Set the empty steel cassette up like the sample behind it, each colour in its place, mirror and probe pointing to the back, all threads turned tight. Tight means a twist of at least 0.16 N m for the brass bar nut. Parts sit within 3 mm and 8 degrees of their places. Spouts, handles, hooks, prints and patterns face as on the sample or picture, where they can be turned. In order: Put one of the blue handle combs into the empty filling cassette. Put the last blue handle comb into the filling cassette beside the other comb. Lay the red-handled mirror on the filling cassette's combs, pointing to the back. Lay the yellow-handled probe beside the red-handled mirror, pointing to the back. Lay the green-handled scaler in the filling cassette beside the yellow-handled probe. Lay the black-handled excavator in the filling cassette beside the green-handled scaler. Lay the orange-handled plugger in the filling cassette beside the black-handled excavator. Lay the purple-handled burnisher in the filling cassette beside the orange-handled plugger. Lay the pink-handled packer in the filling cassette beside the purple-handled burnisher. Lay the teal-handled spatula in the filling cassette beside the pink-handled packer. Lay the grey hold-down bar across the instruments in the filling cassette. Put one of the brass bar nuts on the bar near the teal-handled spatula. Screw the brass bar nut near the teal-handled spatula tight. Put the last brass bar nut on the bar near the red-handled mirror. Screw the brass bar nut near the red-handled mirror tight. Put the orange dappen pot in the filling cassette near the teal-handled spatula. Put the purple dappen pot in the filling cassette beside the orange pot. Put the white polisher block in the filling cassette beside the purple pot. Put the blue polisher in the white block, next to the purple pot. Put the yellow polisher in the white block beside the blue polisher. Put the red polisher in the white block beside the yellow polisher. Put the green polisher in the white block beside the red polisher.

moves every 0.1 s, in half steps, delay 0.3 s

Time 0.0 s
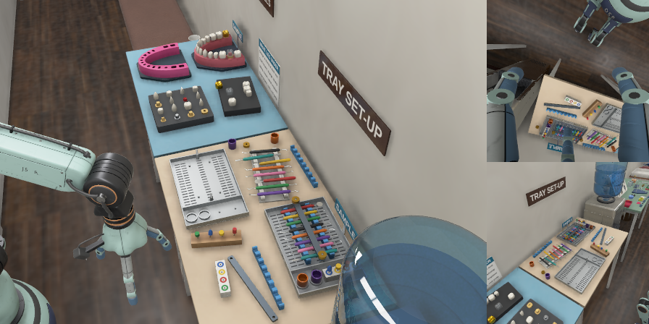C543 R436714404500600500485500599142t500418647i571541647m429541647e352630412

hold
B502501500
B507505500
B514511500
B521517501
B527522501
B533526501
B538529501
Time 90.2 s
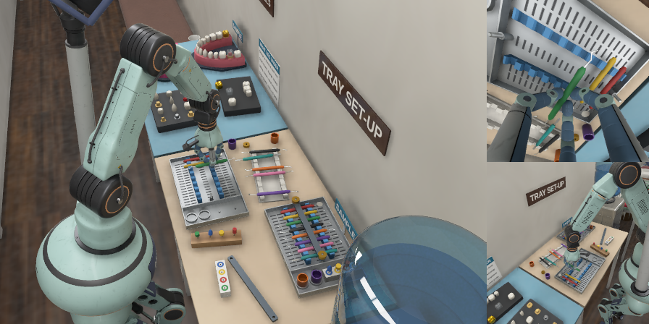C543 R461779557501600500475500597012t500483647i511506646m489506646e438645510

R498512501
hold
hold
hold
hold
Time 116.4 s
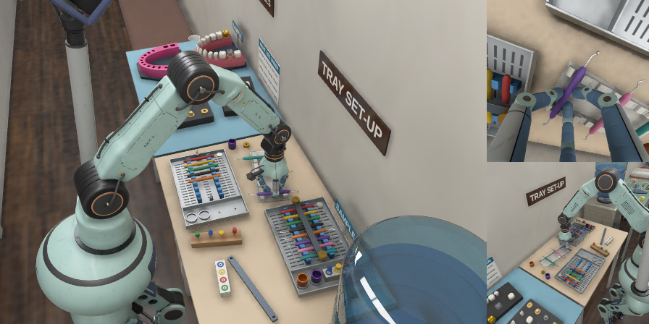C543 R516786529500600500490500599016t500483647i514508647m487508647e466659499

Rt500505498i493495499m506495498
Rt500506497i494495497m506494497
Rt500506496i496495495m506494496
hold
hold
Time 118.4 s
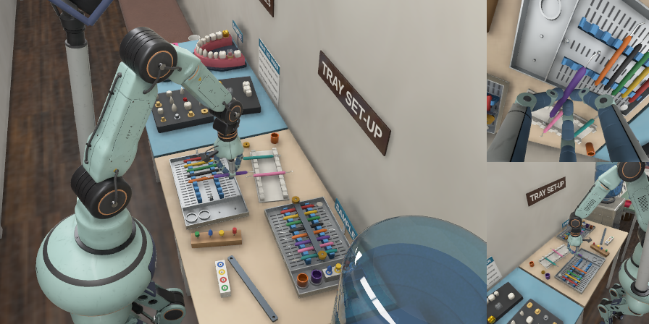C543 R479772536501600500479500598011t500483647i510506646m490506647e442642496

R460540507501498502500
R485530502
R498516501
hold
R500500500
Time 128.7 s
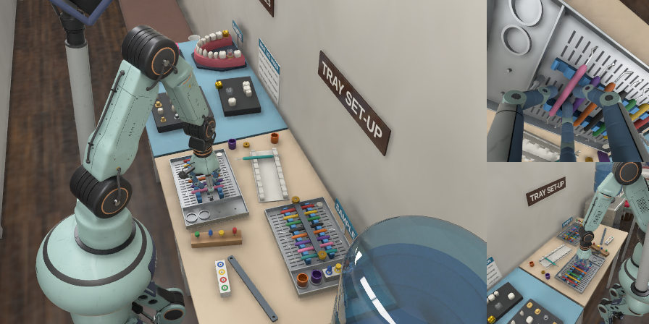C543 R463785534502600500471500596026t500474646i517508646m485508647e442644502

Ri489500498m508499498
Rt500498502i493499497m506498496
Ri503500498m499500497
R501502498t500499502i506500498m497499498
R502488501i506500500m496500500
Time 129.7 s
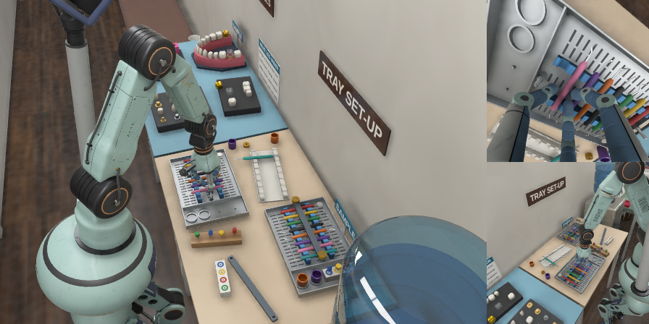C543 R465781535502600501471500596021t500472651i513508646m489507646e440642500

R577484566503506505500m499500500
R579488566503506505500
R581492567503506505500
R581496567505506506500
R579502566505504504500
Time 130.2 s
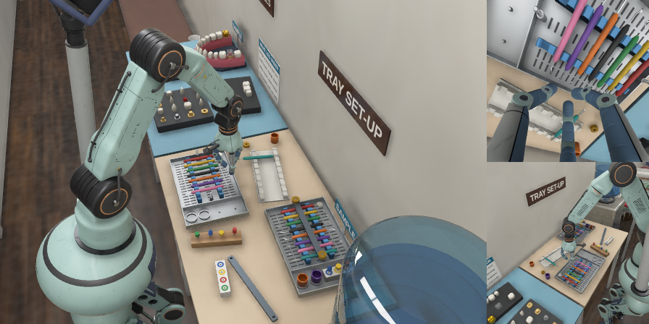C543 R485775552497600503476496597023t500472651i513508647m487508647e448648506

R575508563503504503500
R565518556503504503500
R551524546504504501500
R528526527
R507522510
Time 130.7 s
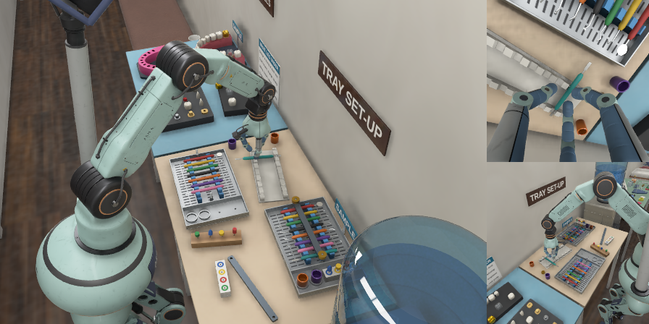C543 R505776570492600506481493598023t500472651i513508647m487508647e460663516

R499514502
R500504500
hold
hold
hold
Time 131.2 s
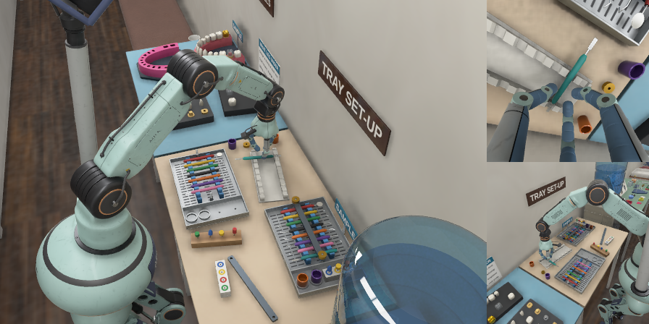C543 R509781573492599507482492598023t500472651i513508647m487508647e463669519

Rt500503497i499499500m501499500
Rt500505496
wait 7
R500508500498502501500
R499516502493504502500
R498520501493506502500
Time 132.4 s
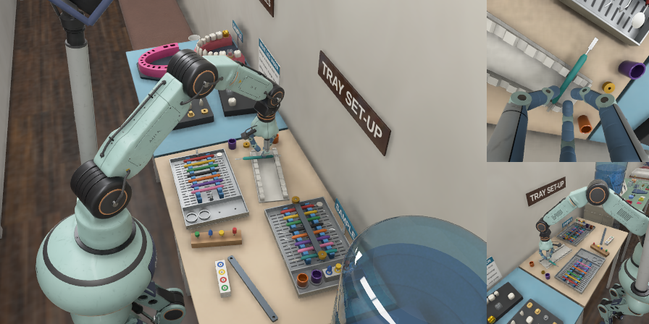C543 R509781573492599507482492598018t500477647i512507646m488507647e463669519

R498522501493506502500
R500520500496504501500
R500516500
hold
hold
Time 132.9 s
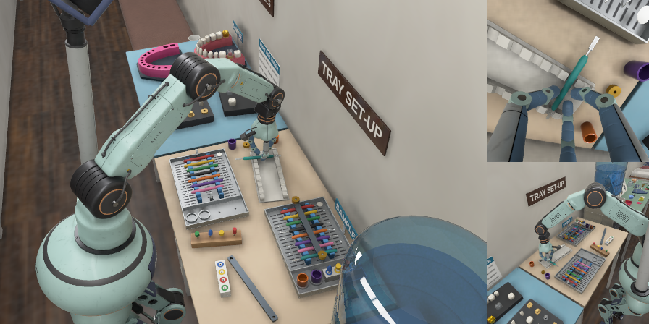C543 R508786574491600502486497599018t500477647i512507646m488507647e465673522

hold
Rt500504500i497498500m504498500
hold
hold
hold
Rt500502499
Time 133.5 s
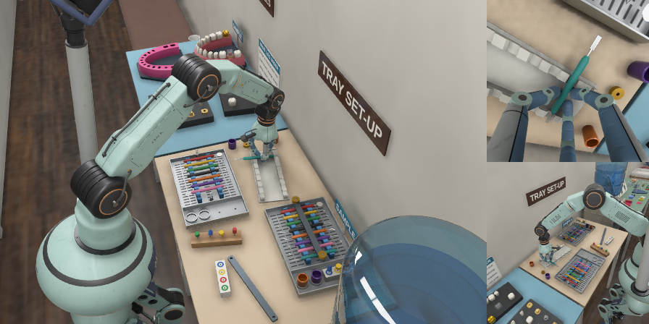C543 R508787574491600502486497599013t500480647i510506647m490506647e465673522

Rt500503499i498500500
Rt500504499m502498500
Rt500504499i497499500m502498499
Ri497498499m502497498
Ri497497499m502497498
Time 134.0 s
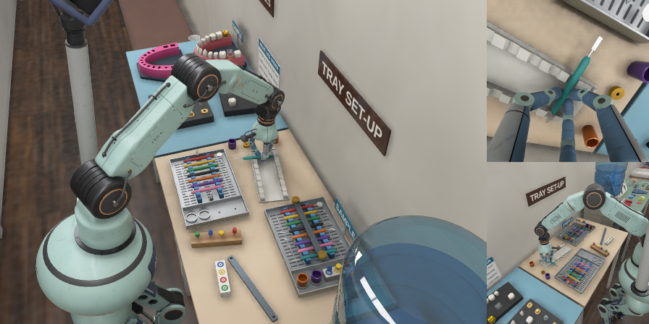C543 R508787574491600502486497599011t500481647i509506647m491506647e465673522

Rt500503498i498496498m502496498
Rt500502498
Ri499496497m503496498
R504496501501502498500
R512492501
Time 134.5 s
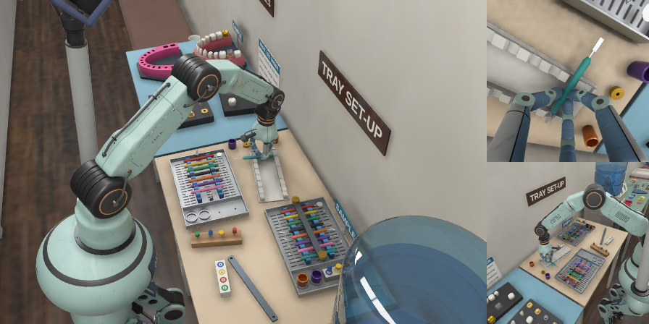C543 R508787574491600502486497599009t500481646i508505647m491504647e465673522

R520494502501504496500
R524498503502504494500
R520502502502504494500
R516506503499504496500
hold
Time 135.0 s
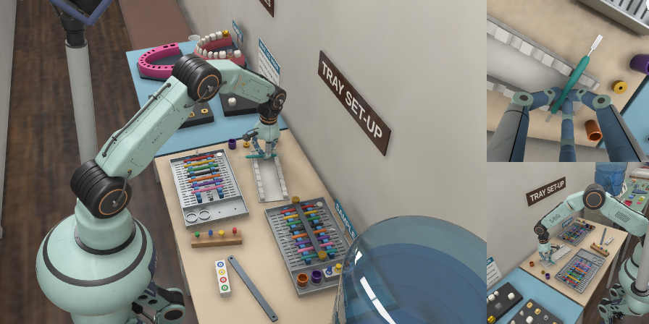C543 R512786574494600503489496599009t500480646i508503645m492504646e465674521

R502502501
hold
hold
Rt500497500i504503500m498501500
Rt500496500i507504500m496502500
Rt500495500i509505499m495503500
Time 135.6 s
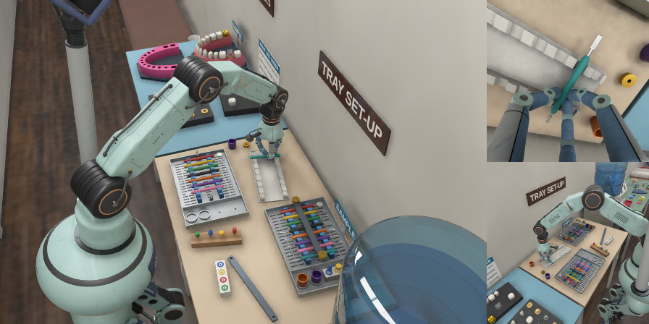C543 R514787574496600503490497599009t500480646i508503645m492504646e466675522

Rt500498500i503501500m495503500
Rt500501500i499499500m496502501
Rt500503500i496498501m497501502
Rm499500503
Ri498499500m503498502
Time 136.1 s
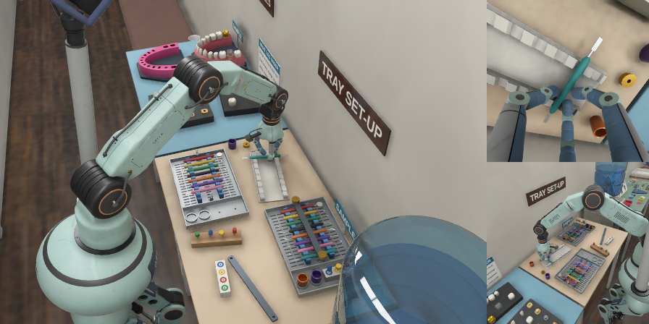C543 R514787574496600503490497599020t500475646i515507645m489506645e466675522

Rm505496501
Rm506496500
Ri499500500m502499499
Rm499502498
R500498500m494505499
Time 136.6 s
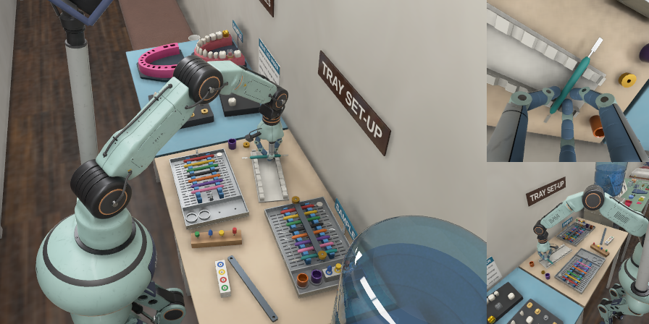C543 R514787574496600503490497599014t500478646i512505645m491504648e466675522

R500484500m495504498
R501472498500504500500m498501500
R499472498500516500500i500500501m501499500
R499484498500516500500t500499500i499500501
hold
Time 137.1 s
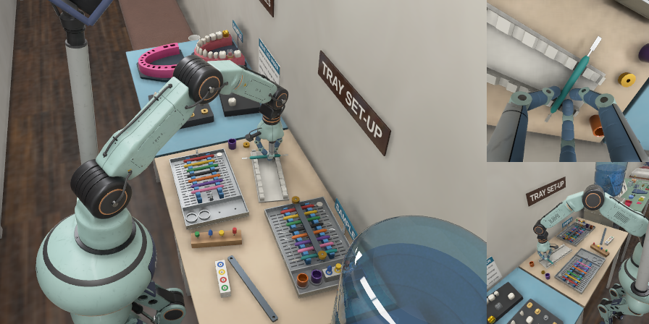C543 R515784574496600503491497600016t500478646i511505645m488507646e465673521

hold
R498496499500510500500
R497492497500520500500
R497492495500528500500
R497494495500534500500
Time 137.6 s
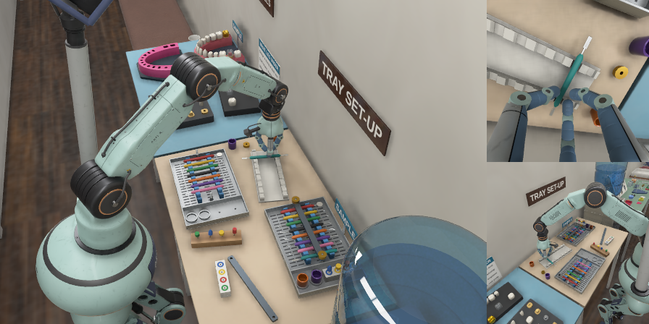C543 R514782574496600503500497600015t500477646i510505646m490506646e464671520

R497496497502536501500
R495498496501536502500
R495498494499538502500
R495498494500538500500
R495498496500536500500
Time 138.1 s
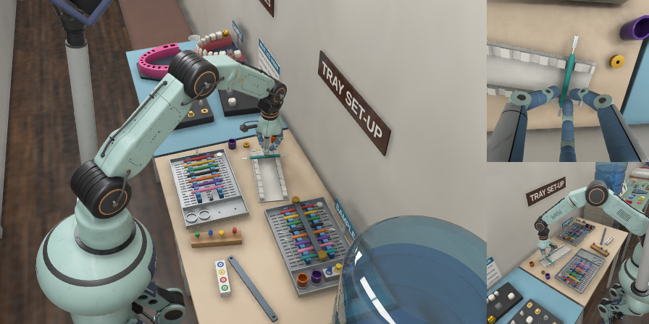C543 R513780573497600505529496596015t500477646i510505646m490506646e463669519

R495498496502536501500
R495500494502536501500
R495502494499536502500
R497500495499536502500
R497500497502534501500
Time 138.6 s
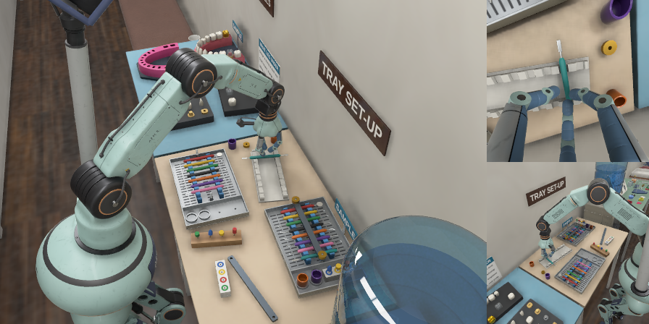C543 R512779572498600506560496580015t500477646i510505646m490506646e462666517

R497506497502526501500
R498510499500514500500
R500508500
hold
R500500500500500500500
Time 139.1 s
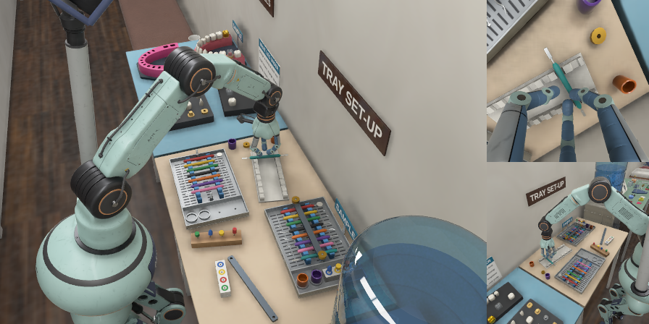C543 R511780571499600507580496559015t500477646i510505646m490506646e462666517

hold
hold
Rt500504500i506504500m494504500
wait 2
Rm498501501
hold
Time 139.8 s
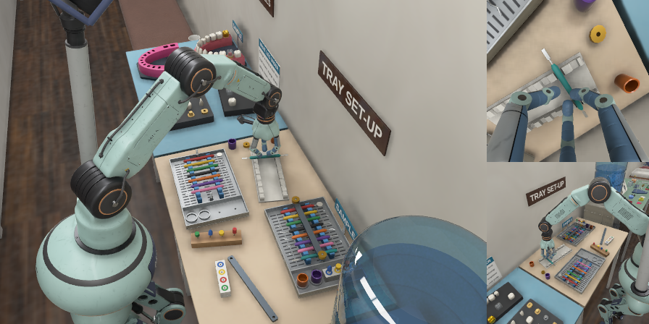C543 R511781571500600507581496558019t500480646i514508646m486508646e462666517

hold
R499514498500502500500
R499526498
R500528500501502498500
R501524502
hold
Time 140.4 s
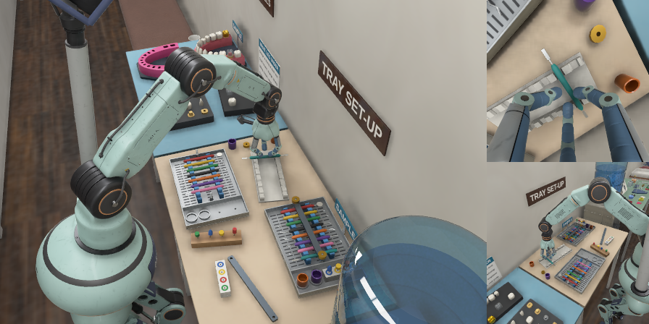C543 R511783570500600507581496558021t500481646i516509646m484509647e463667518

R500504500
hold
hold
Rt500506500i497498500m504498500
hold
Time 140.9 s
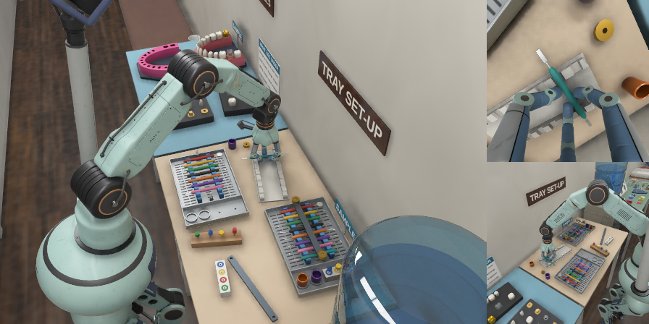C543 R511787571501600507582496557021t500481646i516509646m484509647e463669518

Ri498499500
Rt500503500i497498500m503498499
Rt500504500i496497499m504498499
Rt500504499i494496498m505497498
Rt500505498i493496497m506497497
Ri493495496
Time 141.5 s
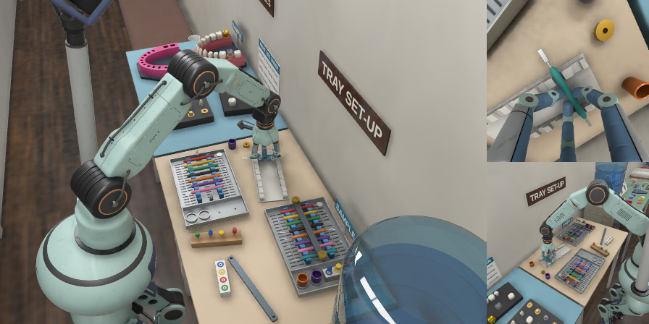C543 R511787571501600507582496557015t500486647i515509647m487508647e463669518

Rt500504497i492494495
hold
hold
hold
R500490500
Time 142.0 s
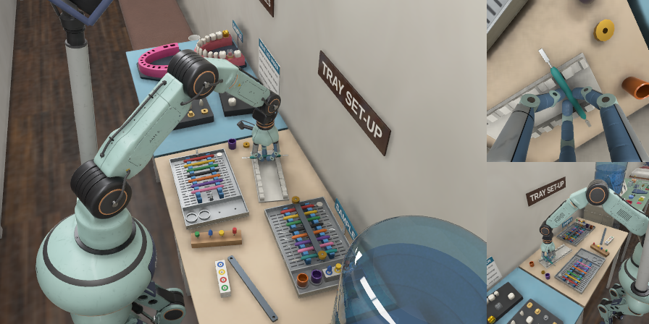C543 R511787571500600507582496557012t500487647i514508647m489505646e463669518

R498476499
R495458494
R487446488500498500500
R470440468499496502500
R450444450499494502500
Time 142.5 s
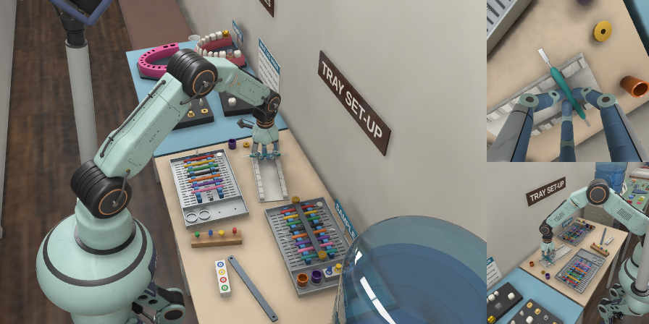C543 R511783570501600507582495557012t500487646i514508647m489505646e462666517

R435456436500492500500
R427472429500490500500
R426486426499490502500
R426494424499492502500
R426500426498492501500
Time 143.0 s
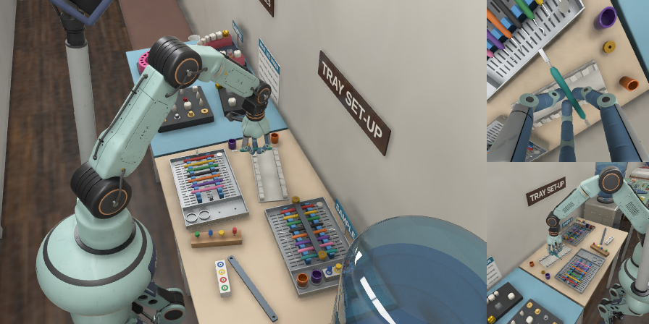C543 R499770558500600508579495562012t500487646i514508647m489505646e450649505

R426508426498490501500
R427514427499490502500
R429520428499490502500
R437528436498492501500
R448532450498494501500
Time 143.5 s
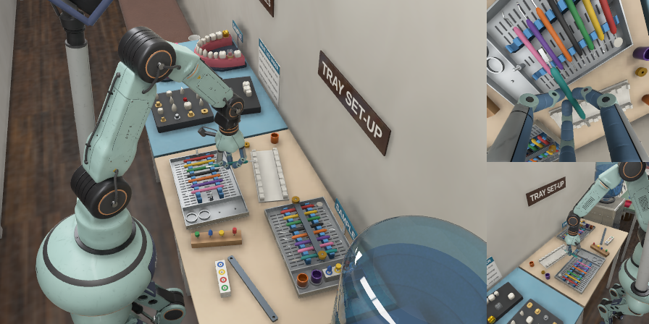C543 R479769538499600507573495568012t500487646i514508647m489505646e439639493

R469528470
R487522488499498502500
R497514497
hold
hold
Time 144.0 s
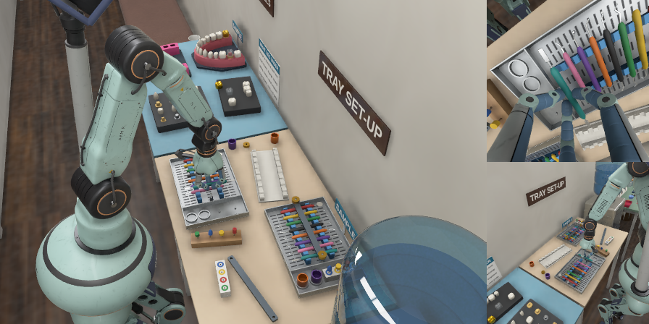C543 R465776525498600507569496572012t500487646i514508647m489505646e437638490

hold
R500500500
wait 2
R502512501
R501524502500498500500
R501530502
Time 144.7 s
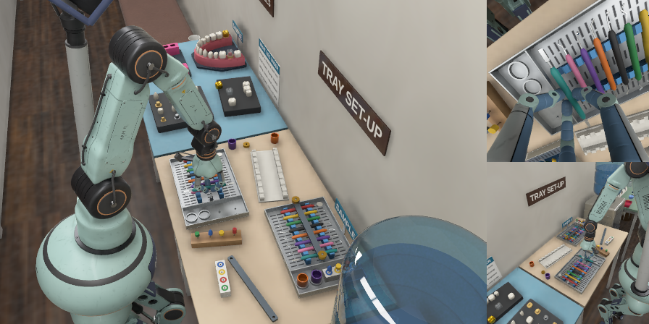C543 R465778524498600507569497573012t500487646i514508647m489505646e438638491

R500530500
R500522500
R500516500
hold
hold
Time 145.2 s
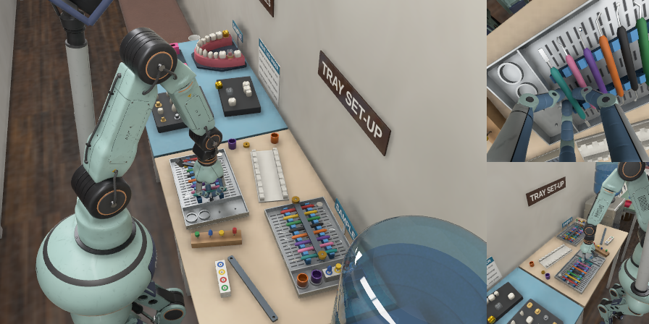C543 R465784525498600507568497573012t500487646i514508647m489505646e443642495

R500500500
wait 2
Rt500491500i502501500m491505500
Rt500484500i503501500m491505499
Rt500485498i504502499m491506498
Rt500493500i503502500m493504500
